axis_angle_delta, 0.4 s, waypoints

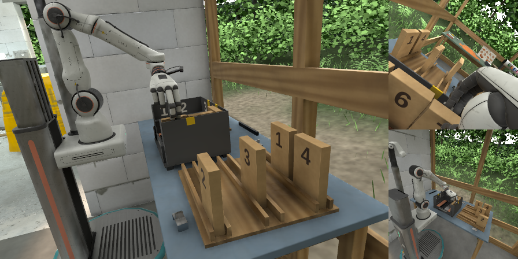R 412 -216 219, -1 -23 -97, 2 -97 23, 29, tips 21 41 177, 33 91 178, 8 91 178, -14 59 80, -31 59 72. Base. Camera 272 -1166 475, 21 92 -32, 96 -26 -11

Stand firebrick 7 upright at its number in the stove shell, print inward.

position: 0.0 -0.7 2.6; rotation: 0.11 0.09 0.99 0.4; gripper: 3.6; thumb: 0.0 -0.3 0.0; index: 0.0 0.4 0.0; middle: 0.0 0.4 0.0; ring: 0.0 -0.2 0.8; little: 0.0 -0.3 0.7
base: 0.0 0.0 0.0
